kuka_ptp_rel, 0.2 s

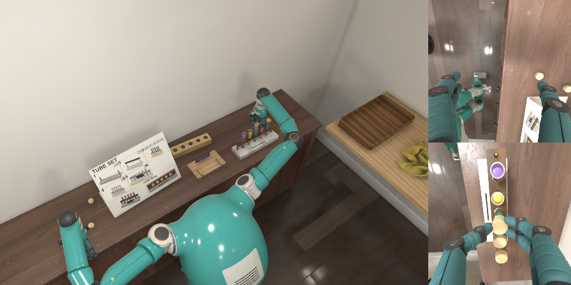R joints 87 114 -51 82 108 -99 -2, 429 -579 984, 2 0 -100, 100 0 2, 18, tips 0 -19 145, 12 15 146, -12 16 147. L joints 122 136 -79 118 -69 102 13, 298 502 976, 0 -1 -100, 100 1 0, 126, tips 0 75 145, 12 -74 147, -12 -74 147. Torso joints 358. Base. Camera -480 374 2382, 52 -37 -77, -56 -83 2

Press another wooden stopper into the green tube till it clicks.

R: PTP_REL {A1 -0.41, A2 0.20, A3 -0.47, A4 0.42, A5 0.28, A6 0.89, A7 0.02}
R: GRIP(2.3)
